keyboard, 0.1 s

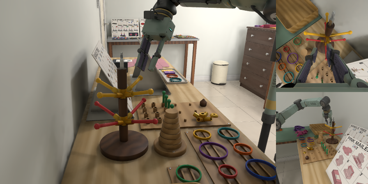R 26 152 675, -32 84 -43, -82 -1 58, 28. Base. Camera 399, 0 34 94, 100 0 0

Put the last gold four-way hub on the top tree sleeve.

> d20 f12 w10 i1 e1 l1
